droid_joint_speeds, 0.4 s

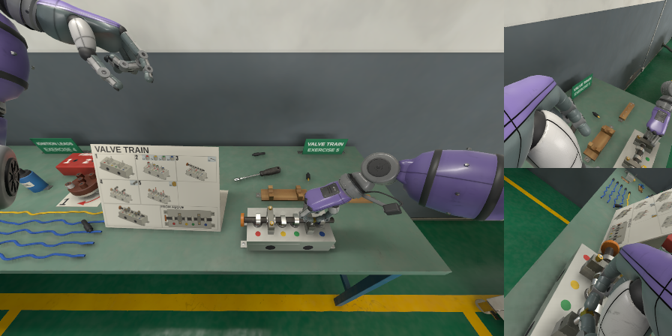R joints 95 65 -104 108 118 -47 -65, 378 -178 129, -1 5 -100, 1 100 5, 0, tips 18 34 106, 19 55 108, 7 45 63, -10 42 56. L joints 90 41 -20 73 102 -111 13, 461 224 488, -41 -49 -77, -77 64 0, 25, tips 15 -19 125, 15 -75 125, 6 -43 74, -10 -40 66. Torso joints 514. Base. Head 0 42. Camera 116 0 576, 74 0 -67, 0 -100 0

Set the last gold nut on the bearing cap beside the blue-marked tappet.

[0.00, -0.01, 0.00, 0.00, -0.02, 0.01, 0.00, 1.00, 0.000, 0.000, 0.000, 0.000, 0.000, 0.000, 0.000, 0.000, 0.000, 0.000, 0.000, 0.000, 0.00, 0.00, 0.00, 0.00, 0.00, 0.00, 0.00, 0.74, 0.000, 0.000, 0.000, 0.000, 0.000, 0.000, 0.000, 0.000, 0.000, 0.000, 0.000, 0.000, 0.000, 0.000, 0.000, 0.000, 0.00, 0.00]
